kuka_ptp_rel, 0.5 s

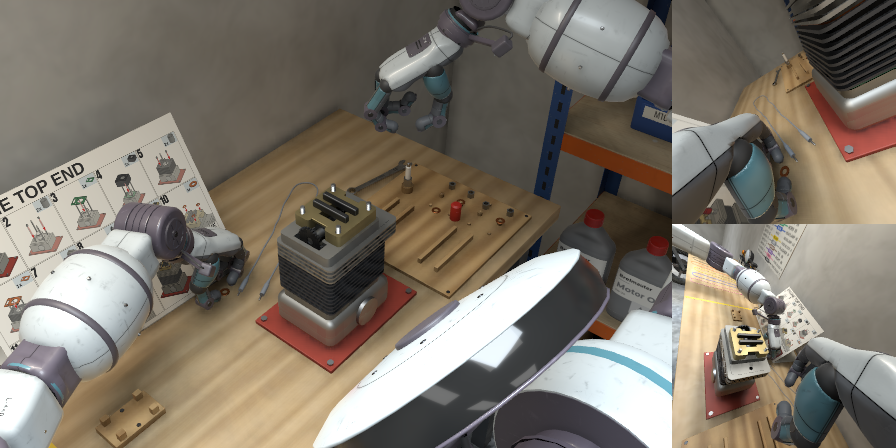R joints 16 102 38 99 124 -74 -33, 641 -486 1099, 1 0 -100, 65 76 0, 13, tips 24 34 133, 26 82 135, 9 54 92. L joints 117 14 -84 79 88 -56 -12, 805 -202 820, 1 0 -100, -28 96 0, 13, tips 24 -34 133, 26 -81 135, 9 -54 93. Torso joints 285. Base. Camera -30 322 1786, 55 -53 -65, -70 -71 -1

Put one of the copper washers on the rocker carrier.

R: PTP_REL {A1 0.06, A2 -0.04, A3 0.01, A4 0.06, A5 -0.04, A6 -0.03, A7 0.05}
R: GRIP(13.5)
L: PTP_REL {A1 -0.01, A2 0.07, A3 0.06, A4 0.02, A5 0.01, A6 -0.04, A7 -0.06}
L: GRIP(6.5)
L: SET_thumb({thumb_x 0.0, thumb_y -4.9, thumb_z 0.0})
L: SET_index({index_x 0.1, index_y 4.7, index_z 0.3})
